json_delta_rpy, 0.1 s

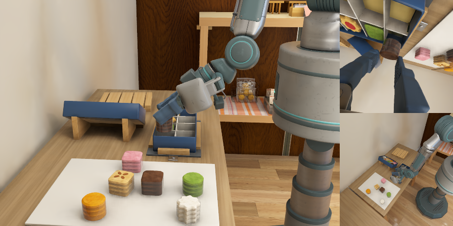R 382 519 99, 72 25 -65, -33 94 0, 42. Base. Camera 39 1263 416, 37 -86 -35, -92 -39 0

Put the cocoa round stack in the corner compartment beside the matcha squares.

{"arm": {"position": {"x": 0.1, "y": 0.4, "z": -7.2}}}
